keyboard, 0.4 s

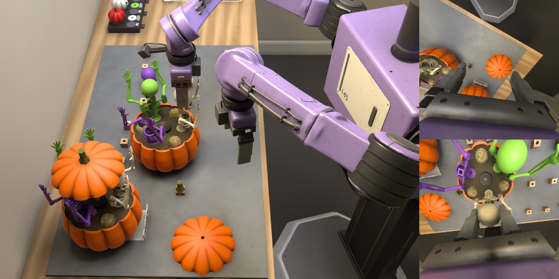R -83 856 877, -3 100 1, -3 -1 100, 43. L 47 808 682, 0 100 0, 25 0 -97, 94. Base. Camera 1100, -1 76 65, 100 2 0

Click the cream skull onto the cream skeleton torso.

R> d1 f6 x13
